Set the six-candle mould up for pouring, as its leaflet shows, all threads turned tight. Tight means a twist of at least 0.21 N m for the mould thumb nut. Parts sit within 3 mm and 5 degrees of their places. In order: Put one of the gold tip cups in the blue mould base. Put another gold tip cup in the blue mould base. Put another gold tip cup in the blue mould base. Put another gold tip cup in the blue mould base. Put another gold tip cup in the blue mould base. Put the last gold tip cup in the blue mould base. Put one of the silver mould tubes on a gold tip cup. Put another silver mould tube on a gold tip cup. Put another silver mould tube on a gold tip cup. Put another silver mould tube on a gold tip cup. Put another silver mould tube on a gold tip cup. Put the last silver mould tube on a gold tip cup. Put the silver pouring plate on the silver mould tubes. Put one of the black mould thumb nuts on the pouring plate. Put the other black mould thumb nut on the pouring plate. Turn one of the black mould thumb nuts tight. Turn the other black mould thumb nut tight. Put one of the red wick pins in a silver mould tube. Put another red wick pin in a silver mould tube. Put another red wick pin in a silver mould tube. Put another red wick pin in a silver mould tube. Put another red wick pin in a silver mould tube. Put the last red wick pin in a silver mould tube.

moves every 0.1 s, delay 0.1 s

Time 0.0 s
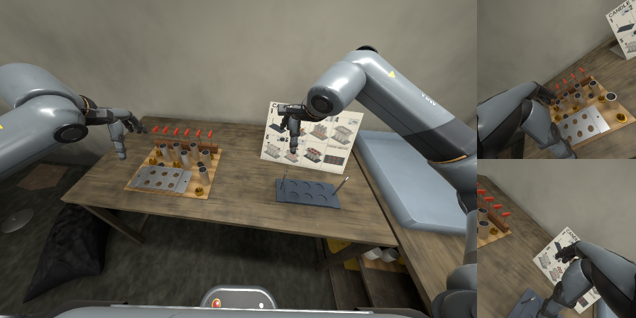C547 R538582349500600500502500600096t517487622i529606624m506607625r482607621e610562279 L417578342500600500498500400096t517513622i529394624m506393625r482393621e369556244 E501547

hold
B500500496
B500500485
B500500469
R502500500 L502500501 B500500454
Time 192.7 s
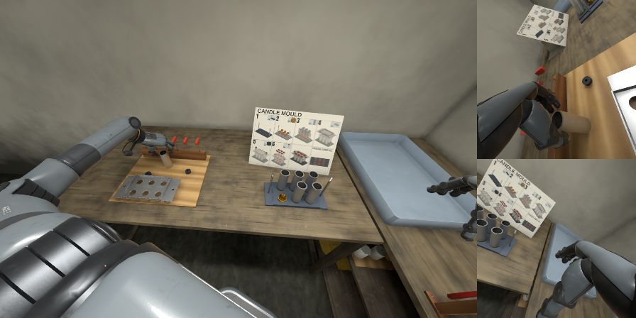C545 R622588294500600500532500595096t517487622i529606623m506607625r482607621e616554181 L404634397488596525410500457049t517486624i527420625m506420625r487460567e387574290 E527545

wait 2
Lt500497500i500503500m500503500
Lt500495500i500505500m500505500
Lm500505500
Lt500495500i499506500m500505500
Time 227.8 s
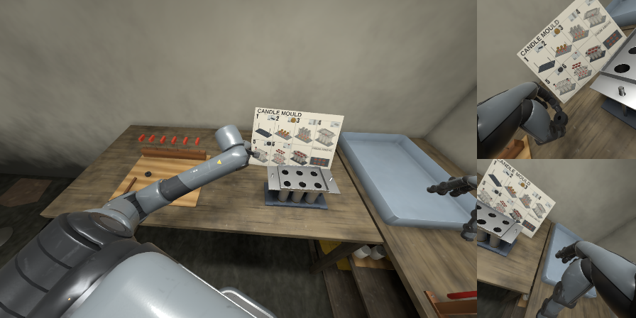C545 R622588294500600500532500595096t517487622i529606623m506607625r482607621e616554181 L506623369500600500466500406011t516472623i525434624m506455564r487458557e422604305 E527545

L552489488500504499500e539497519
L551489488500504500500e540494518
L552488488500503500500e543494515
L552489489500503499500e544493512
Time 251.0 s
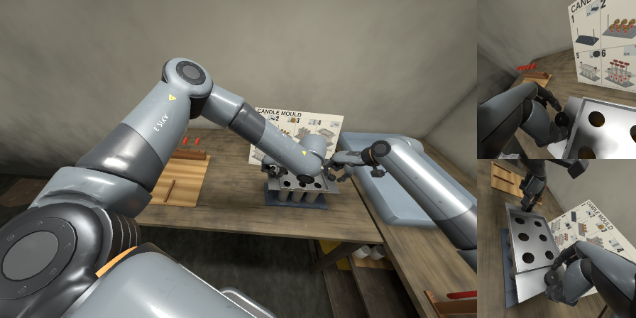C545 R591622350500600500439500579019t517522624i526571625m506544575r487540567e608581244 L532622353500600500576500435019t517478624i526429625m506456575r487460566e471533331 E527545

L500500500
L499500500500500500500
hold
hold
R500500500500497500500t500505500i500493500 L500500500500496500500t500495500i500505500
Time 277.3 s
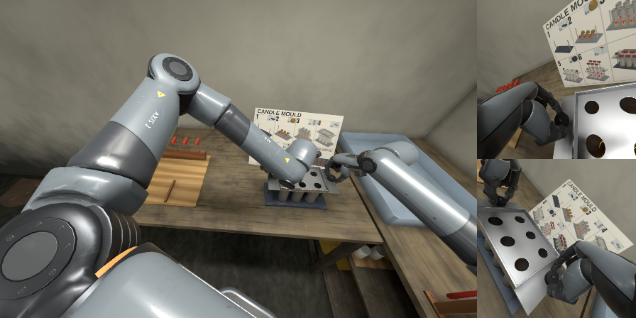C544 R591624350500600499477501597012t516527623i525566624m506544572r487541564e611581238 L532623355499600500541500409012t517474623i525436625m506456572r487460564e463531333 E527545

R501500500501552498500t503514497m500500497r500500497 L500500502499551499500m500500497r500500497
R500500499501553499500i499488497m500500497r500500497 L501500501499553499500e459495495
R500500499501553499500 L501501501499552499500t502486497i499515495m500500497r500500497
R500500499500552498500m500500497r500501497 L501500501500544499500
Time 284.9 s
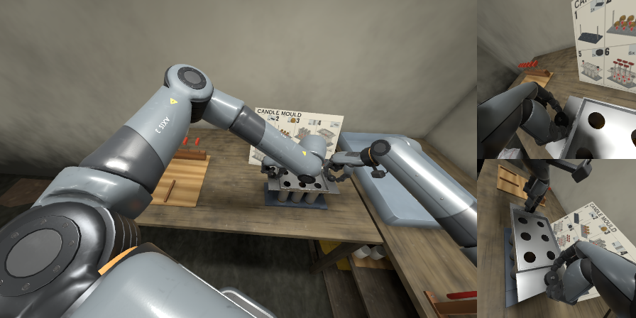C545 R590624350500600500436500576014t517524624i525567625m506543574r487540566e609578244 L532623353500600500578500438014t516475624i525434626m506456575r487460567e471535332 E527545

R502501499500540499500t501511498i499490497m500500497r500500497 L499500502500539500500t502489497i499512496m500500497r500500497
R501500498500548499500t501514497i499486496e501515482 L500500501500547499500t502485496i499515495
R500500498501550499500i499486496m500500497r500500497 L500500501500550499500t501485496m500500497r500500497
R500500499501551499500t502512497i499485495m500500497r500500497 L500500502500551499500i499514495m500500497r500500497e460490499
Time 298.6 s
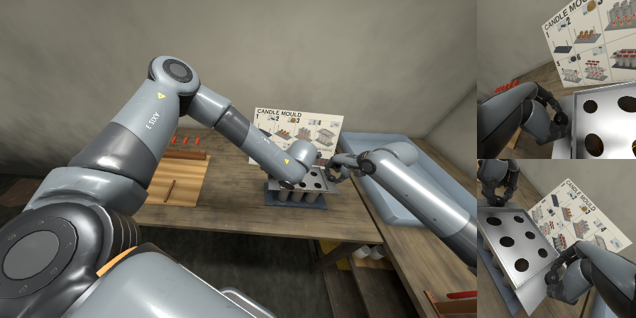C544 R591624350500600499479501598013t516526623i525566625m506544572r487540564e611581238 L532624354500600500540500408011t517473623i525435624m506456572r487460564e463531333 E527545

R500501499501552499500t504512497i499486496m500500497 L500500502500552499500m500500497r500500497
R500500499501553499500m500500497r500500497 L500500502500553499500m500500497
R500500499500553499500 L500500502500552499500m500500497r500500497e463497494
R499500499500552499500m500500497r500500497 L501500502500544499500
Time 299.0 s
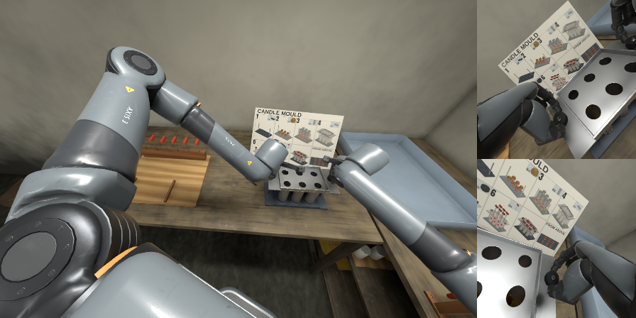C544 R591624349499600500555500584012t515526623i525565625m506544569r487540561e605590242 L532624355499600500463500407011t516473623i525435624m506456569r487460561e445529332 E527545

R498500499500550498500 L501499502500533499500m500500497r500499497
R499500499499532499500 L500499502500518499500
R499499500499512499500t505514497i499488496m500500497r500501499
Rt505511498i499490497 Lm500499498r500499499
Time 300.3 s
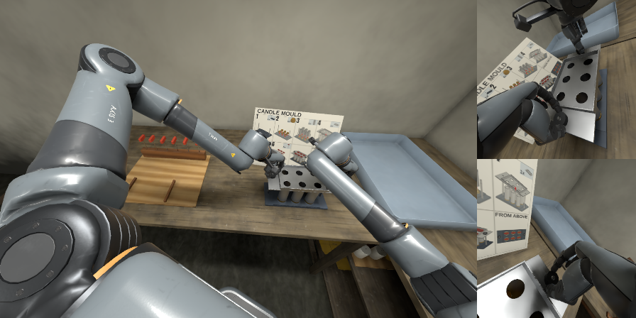C545 R590624349500600500595500530013t517525623i525566624m506545565r486542558e592592255 L532624356500600500423500436011t516473623i525435624m506455564r487458557e437527330 E527545

R500498501500479501500t500499500i500501500 L500498501500490500500t500501500i500499500r500501500
R501499501500464501500e526495475 L500498500500482500500t500501500r500501500
R501500501500456501500t500498500i500502500 L500498499500469500500t500501500i500498500e515499503
R502501500499453501500i500502500 L499499498500458501500t500501500i500498500
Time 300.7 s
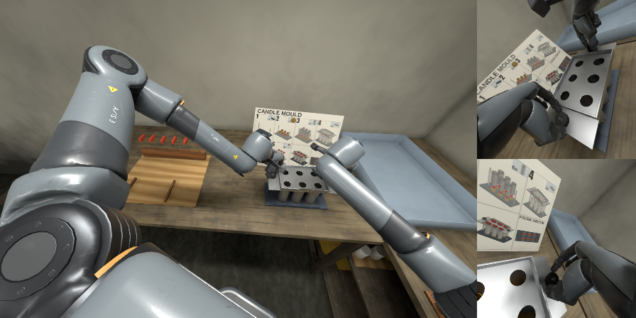C545 R590623349500600500577500564015t517524624i525567625m506545565r486542558e598592249 L532624356500600500439500421015t515475623i525433624m506455564r487458557e439528330 E527545

R503501500499452501500 L500500498500453501500
R502501501500452501500 L500501497500452501500e539502504
R500500501500452502500i500501500m500499505r500499504 L499501498501453502500i500501500
R500500501500452502500 L499500498501452502500t501501500i500500501m500501504r500501504
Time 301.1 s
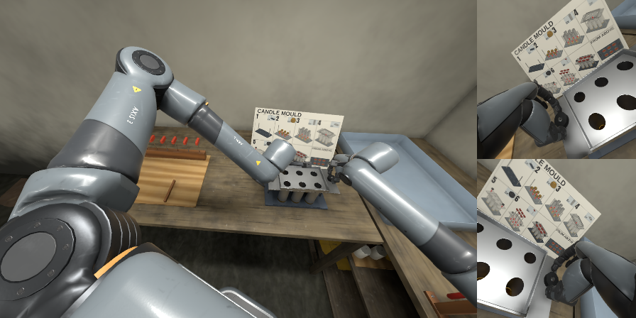C545 R590623350501600499515501599018t518522624i525568625m506544565r487542558e608587239 L532623355501600499504499400016t515476623i525432624m506455564r487458557e451529332 E527545

R500500501500452502500t499500500r500499503 L500500497500452501500e537511500
R499500501500455502500m500500503r500499502 L501500497500455501500i500499500m500501504
R499499501500472502500i500501500m500500504r500499503 L501501498500472501500m500500503r500500502
Rm500500504r500499504 Li500499500m500500504r500500504
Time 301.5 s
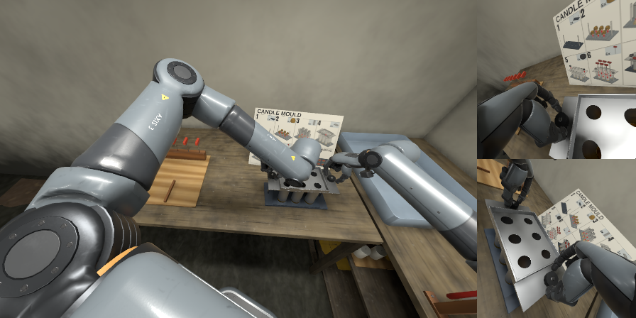C545 R590623350500600500451500587018t517522624i526569625m506543570r487541562e610579240 L532623354501600500565500424017t516477623i525432625m506456568r487459561e466533332 E527545

R499499499500499500500 Lm500500505r500500505
L499499499i500499500m500500505
Li500499500r500500503
hold
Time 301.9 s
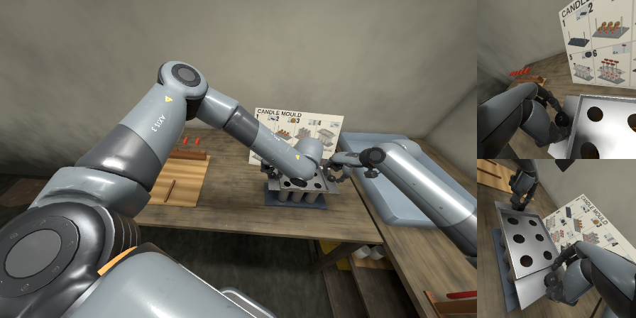C544 R590623350500600500448500585018t517522624i526570625m506543574r487540565e611579242 L532623354500600500568500426017t516477623i526431625m506456573r487459565e468534332 E527545

Rm500500501r500500501 Lm500500501
R500501500
R501501499
hold
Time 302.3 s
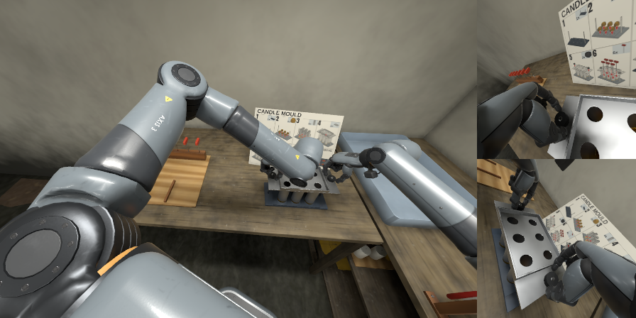C545 R590623350500600500448500585018t517522624i526570625m506543574r487540566e610579241 L532624354500600500568500426018t516477623i526430625m506456575r487460567e468534332 E527545

hold
hold
R499500500500490500500t500505500i499496500 L500500500500490500500t501495500i500505500
R499500500500482500500 L500500500500482500500e513504498
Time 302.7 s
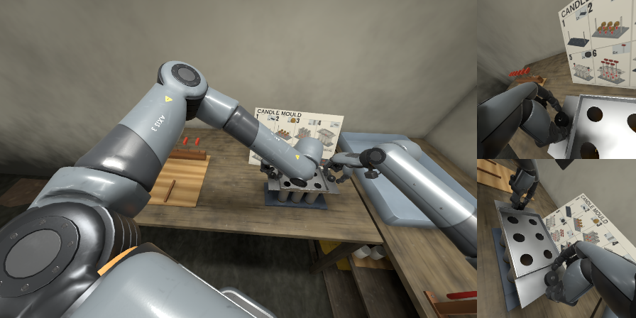C545 R590624350500600500446500584018t517522624i526570625m506543574r487540566e610579241 L532624354500600500569500428017t516477623i526430625m506456575r487460567e468534332 E527545

Rt500505500i499496500
R500501500499502500500t500499500i499495500 L500501501500502501500t501500500i500501500
R501501500499522500500t501503499i500497499 L499501501500522500500t501495499i499506498m500500499r500500499
R502501500500539499500t501509498i499492498m500500498r500500498 L499501502500539499500t502489498i499511497m500500497r500500497
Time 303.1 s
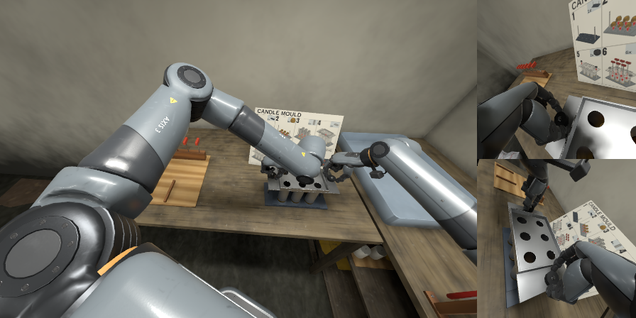C545 R590624350500600499441501581014t516524624i525566625m506543574r487540566e609578244 L532624354500600500574500432014t516475624i525433625m506456575r487460567e471535332 E527545

R502501498501548499500t501515496i499488496m500500497r500500497e501517481 L499500502500547500500t501485496i499514496e468487502
R501501498501550499500t501515496i499487496 L499500502500549500500i499512496m500500497r500500497
R501501499501551499500i499486496m500500497r500500497 L500500502499551499500t501484496i499512496m500500497r500500497e459490499
R501501500501552499500m500500497r500500497 L500500502499552499500m500500497
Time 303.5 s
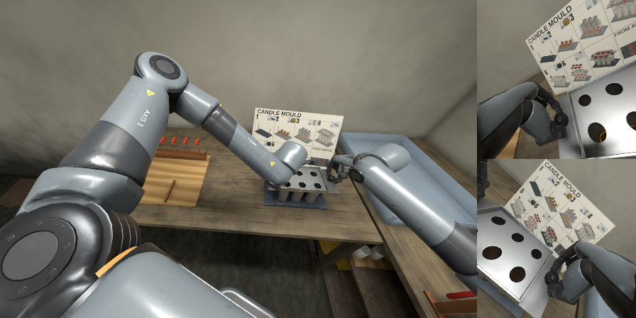C544 R591624349499600499507501600011t516527623i525566625m506543572r487540564e610584237 L532624355500600500512500401011t516474623i525436624m506456571r487459563e458531333 E527545

R500500499501553498500m500500497 L500500501500553499500m500500497r500500497e458496495
R500500499500553498500t503515497m500500497r500500497 L500500501500552499500m500500497r500500497
R500500499500553499500 L500500502500543499500
R499500499500550499500m500500497r500501497 L500500502500532499500i499513496m500500497r500499497e486495496
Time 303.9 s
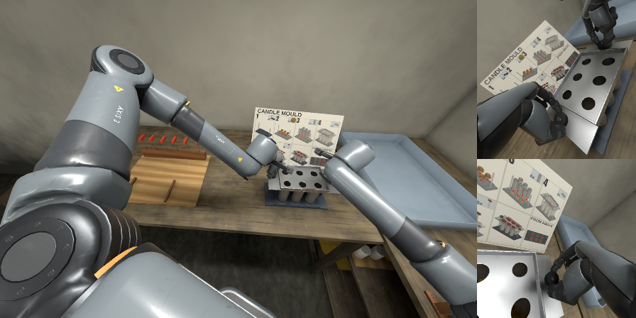C545 R591624349499600500577501564012t515526623i525565625m506544568r487540560e602591245 L533624356499600500440500420011t516473623i525435624m506456568r487459560e442528331 E527545

R499500499499532498500 L500500501499519499500
R499500500499512499500m500500497r500501498 L500500501
Lt502486496m500499498r500499499
hold
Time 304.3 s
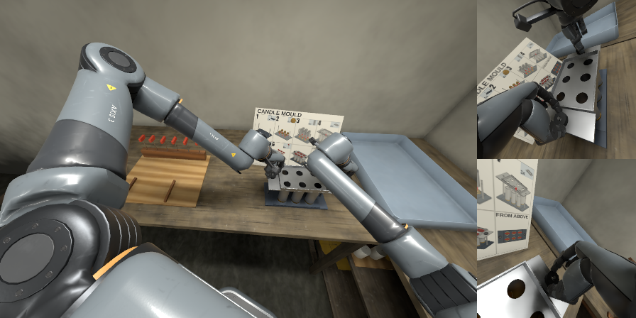C545 R590624349500600500595500530011t515526623i525565625m506544565r487541557e592593255 L533624356500600500423500436011t516473623i525435625m506456565r487458557e438527330 E527545

Rt503512498i499489497m500501499r500501499 Lt501490498i499509498
R500500500500499500500t501504499i500496499m500501500r500501500 L500499501500499500500t501496499i500503499m500501500
R501499500500496500500t500499500i500501500m500500501r500500501 L500499501500497500500t500501500i500499500m500501501r500501500
R501499500500481500500t500499500i500501500r500499501 L500499500500490500500t500501500i500499500
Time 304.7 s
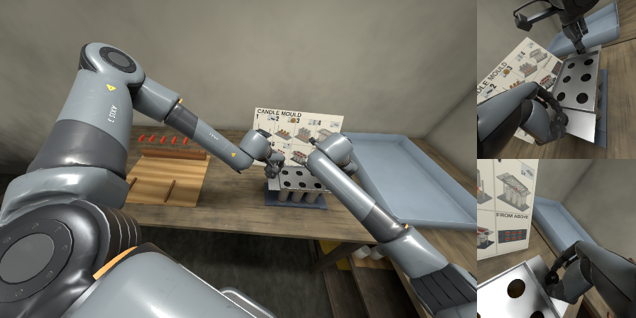C545 R590624349500600500595500532013t515526624i525566625m506544564r487542557e592593255 L533624356500600500424500435012t516474623i525435625m506456564r486458557e438527330 E527545

R501499501500465500500t500499500i500502500e526495476 L499498500501483500500t500501500i500498500m500500501
R502500500500456501500t500498500i500502500 L500499498501471501500t500502500i500498500
R502500500499452501500t500497500i500503500 L500500497500459501500i500498500e525501505
R502500501499451501500 L500500498500453501500t500502500
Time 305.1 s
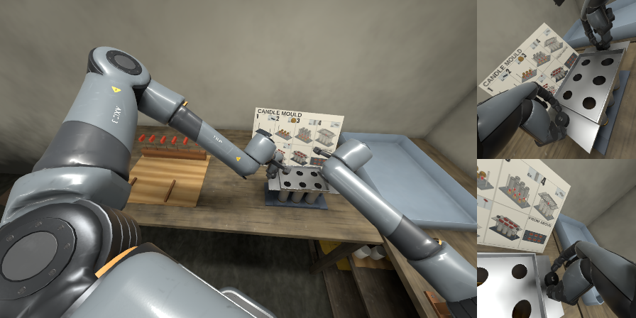C545 R591624349500600499566500575016t515523624i525568625m506544565r487541558e601591246 L532623356500600500451500413016t516476624i525432625m506456565r487459557e440529331 E527545

R501500502500452501500 L500500498500452501500m500500501r500500501e538502504
R500500501500452502500t501500500m500500504r500499504 L499501498500452501500i500499500m500501505r500501505
R499499501500452502500m500500506r500499505 L499500498501452501500t501500500m500500506r500500506e540507501
R499499501500452502500m500499507r500499506 L500500497501452501500i500499500m500500506r500501506
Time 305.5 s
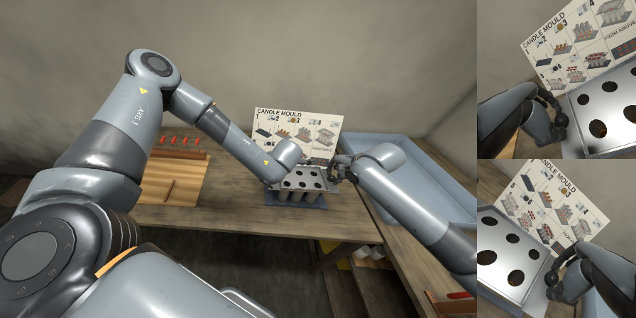C545 R591624349501600499499501600018t516522624i526570625m506544567r487541559e609585238 L532623355501600500521499402018t516478624i526431625m506457568r487459559e455530333 E527545

R499499501500454502500m500500506r500500505 L501500497500455501500m500500504r500500504e535510498
R499498501501470502500r500500504 L500501498499471501500m500500503r500501503
R498498501501488501500 L500500499500489501500m500500502r500500502
L499500499500498501500m500500502r500500502
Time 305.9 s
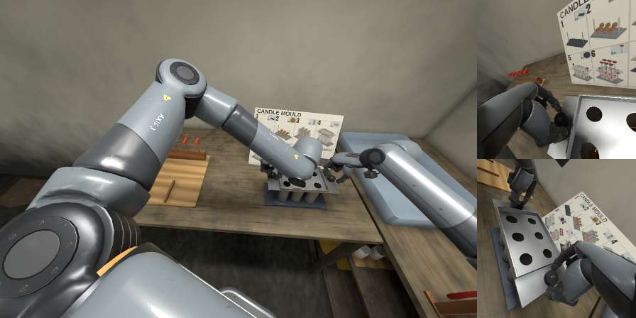C545 R590624350500600500448500586018t516522624i526570625m506543574r487540566e610579241 L532623354501600500567499426018t517478623i526430625m506457573r487460565e467533332 E527545

R499498500m500500501
R500500500500499501500t501503500i500497500 L500500500500499500500t500498500i500502500
R500501500500491501500t501506500i500495500 L501500500500491500500t500495500i500505500
R500501500500484500500i500495500 L501501500500484500500
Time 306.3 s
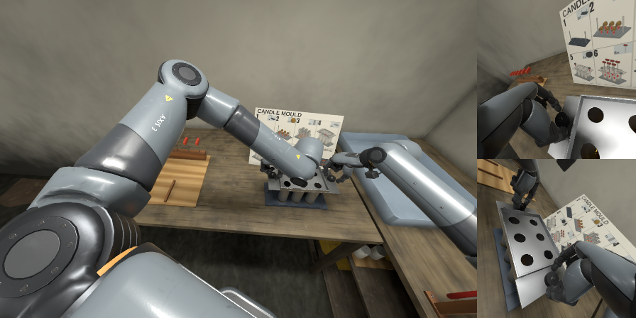C544 R590624350500600500445500584016t516523624i525568625m506543575r487540566e610579242 L532623354500600500570500428017t517477623i526431625m506457575r487460566e469534332 E527545

R499500501500489500500t500505500i499494500 L500501500500489500500t500495500i499505500
R499501501500500500500t500503499i500496499 L500501500500500500500t501498500i500502500
R501501500499520500500t500509497i499492497m500500498r500500498 L499501501500519500500t502493499i500507498m500500499r500500499
R502501499499538499500t501515496i499488495m500500497r500500497 L499501502500538500500t502489497i499512496m500500497r500500497e477488502
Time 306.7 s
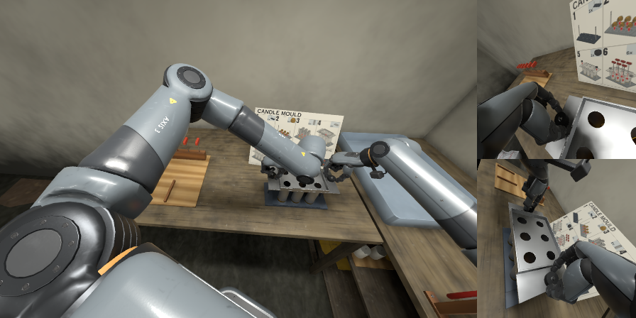C545 R590624350500600500440500580013t517525624i525565625m506543575r487540566e609578244 L532624354500600500575500433013t516475624i525434625m506457575r487460566e471535332 E527545

R501501499500547499500t502515496i499486495e502515481 L499500502500547500500t502485496i499514495
R501501499501550499500m500500497r500500497 L499500501499550500500m500500497r500500497
R501500499501551499500t503513497m500500497r500500497 L500500502499551499500t501485496i499513496m500500497r500500497e458492500
R501500499501552499500m500500497 L500500502500552499500m500500497
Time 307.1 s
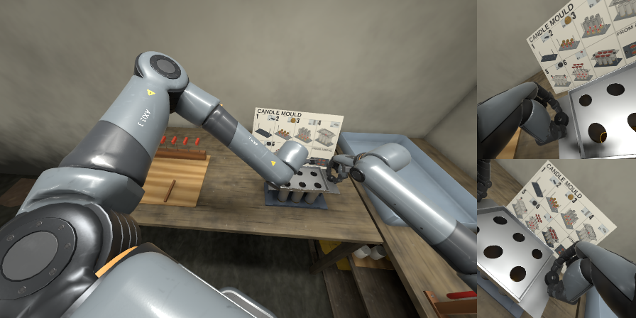C544 R590624349499600499506501600011t515527623i525565624m506544571r487540563e610584238 L532624355499600500514500401011t517474623i525436625m506457571r487460563e459531333 E527545

R500500499501552499500m500500497r500500497 L500500501500552499500m500500497r500500497e459495495
R500500499500553498500 L501500501499552499500
R500500499500553498500m500500497r500501497 L501500501499545499500i499514496m500500497r500500497
R499500499500551499500 L500500501500534499500e484496496
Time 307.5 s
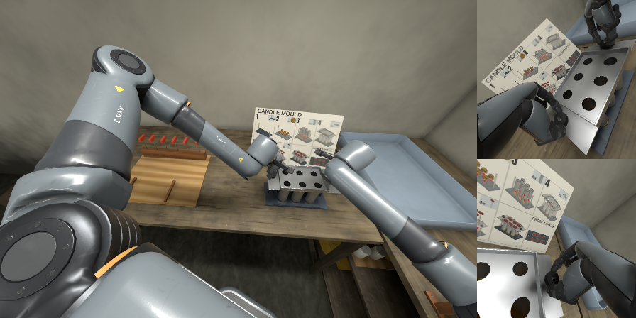C545 R591624349499600500575501566011t515527623i525564624m506544568r487540559e602591245 L532624356499600500441499419011t516473623i525435625m506456568r487460560e442528331 E527545

R499499499500535499500m500500497 L500499501500520499500
R500499499499514499500t504514496i499487496r500501499 Lm500500497r500499499
hold
Rt505514497m500501498r500501499 Lt502488497i499513496m500499498r500499499
